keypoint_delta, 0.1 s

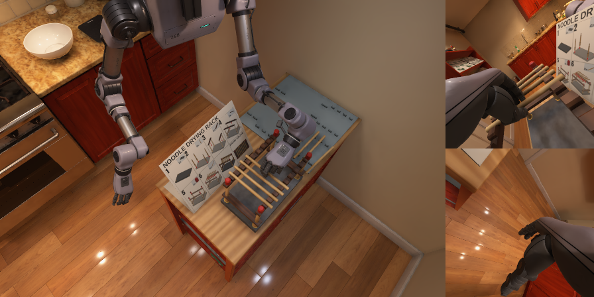R -444 1158 480, -60 79 13, 36 41 -84, 96, tips 15 -12 123, 26 105 124, 5 106 125, -16 106 122, -40 102 103. L 173 981 479, -22 94 -27, 65 34 68, 11, tips 15 -34 124, 22 -60 125, 5 -60 126, -12 -43 55, -28 -40 51. Base. Camera 1204, 0 86 51, 100 0 0

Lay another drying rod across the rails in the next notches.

L500500500504502504496497495t500503500i500496500m500496500r500501501l500500500 B500500500
